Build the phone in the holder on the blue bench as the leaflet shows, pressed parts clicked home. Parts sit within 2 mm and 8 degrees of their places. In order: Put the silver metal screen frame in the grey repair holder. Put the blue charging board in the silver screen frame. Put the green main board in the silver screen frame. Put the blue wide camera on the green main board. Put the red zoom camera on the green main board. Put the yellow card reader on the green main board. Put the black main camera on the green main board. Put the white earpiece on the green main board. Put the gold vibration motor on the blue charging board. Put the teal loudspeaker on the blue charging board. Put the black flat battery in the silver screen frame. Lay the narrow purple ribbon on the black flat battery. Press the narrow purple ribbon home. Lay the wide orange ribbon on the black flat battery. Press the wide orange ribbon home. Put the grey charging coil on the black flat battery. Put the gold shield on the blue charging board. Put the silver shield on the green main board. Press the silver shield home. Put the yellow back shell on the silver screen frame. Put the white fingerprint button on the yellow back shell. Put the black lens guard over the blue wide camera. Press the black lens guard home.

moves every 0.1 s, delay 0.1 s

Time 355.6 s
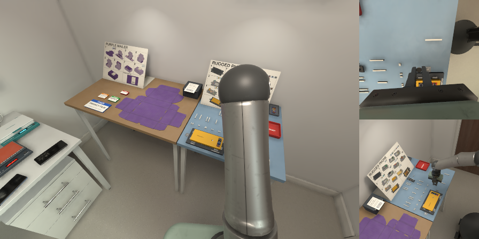C544 R568660376500600500468500405013e530543316

R455503506
R461505505e478503498
R469507504
R483505503
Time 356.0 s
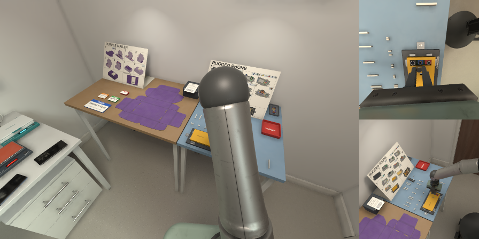C544 R549662378500600500468500405013e520545315

hold
hold
R499503501
R499506501
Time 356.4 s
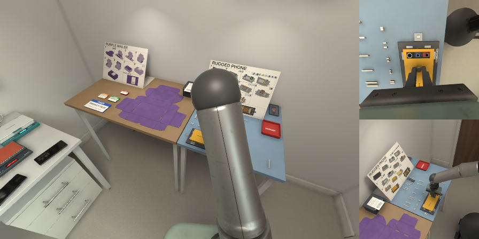C544 R546663379500600500468500405013e520545316

R500505501
R500504500501500500500
R500504500
R500504500
